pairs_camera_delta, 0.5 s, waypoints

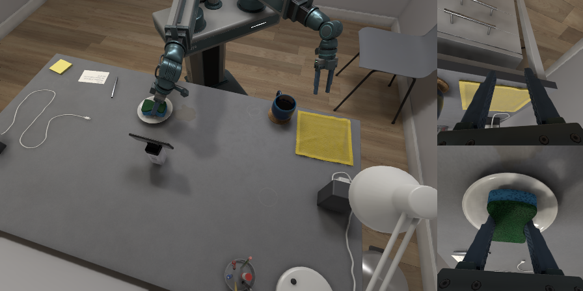R -267 -162 958, -44 38 82, -13 87 -47, 43. L 451 -240 995, 9 85 52, 98 -16 10, 45. Camera 796, 0 -49 -87

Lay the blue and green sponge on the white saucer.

R: position x=+1 y=+1 z=+2 grip=-2 | L: position x=+0 y=+2 z=+2 rotation rx=+0.1 ry=+0.0 rz=+0.0
